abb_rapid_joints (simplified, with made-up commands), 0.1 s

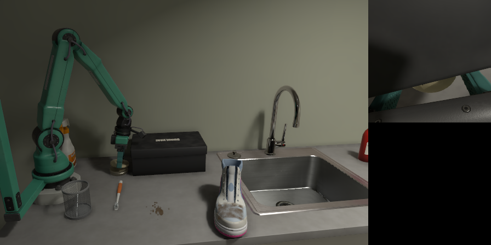R joints -31 12 138 39 -149, 223 133 49, -14 -8 -99, 0 -100 8, 77. Camera 354 -912 542, 13 95 -30, 99 -14 0
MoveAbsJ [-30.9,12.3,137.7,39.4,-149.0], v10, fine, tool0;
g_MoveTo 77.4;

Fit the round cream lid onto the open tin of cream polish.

MoveAbsJ [-30.9,14.8,137.5,37.8,-149.0], v100, fine, tool0;
g_MoveTo 67.6;
